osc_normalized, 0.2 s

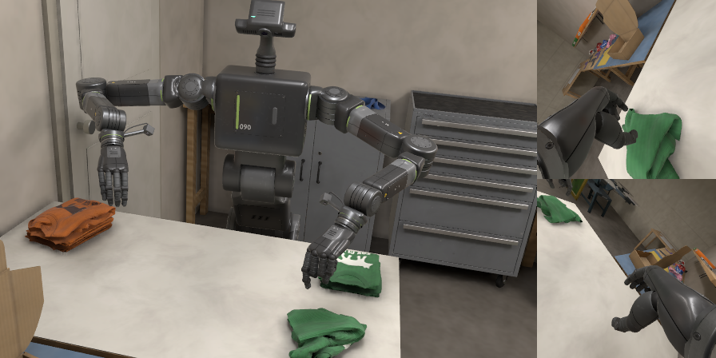R 428 -311 983, 16 7 -98, 89 42 17, 69, tips 15 5 124, 21 89 125, 4 89 125, -13 90 122, -27 91 108. L 586 232 906, 16 -2 -99, -74 66 -14, 26, tips 15 -20 124, 15 -78 125, 6 -43 74, -10 -40 66, -22 -39 59. Base. Camera 1689 217 1590, -92 -10 -37, -13 99 7

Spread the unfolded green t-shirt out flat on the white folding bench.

[0.000, 0.000, 0.000, 0.000, 0.000, 0.000, -0.44, 0.000, 0.000, 0.000, 0.000, 0.000, 0.000, 0.000, 0.000, 0.000, 0.000, 0.000, 0.000, 0.000, 0.000, 0.000, -0.072, -0.012, -0.026, 0.047, -0.004, -0.094, 0.56, 0.000, 0.007, 0.001, 0.000, 0.021, 0.001, 0.000, 0.000, 0.000, 0.000, 0.000, 0.000, 0.000, 0.000, 0.000, 0.000, 0.000, 0.000]
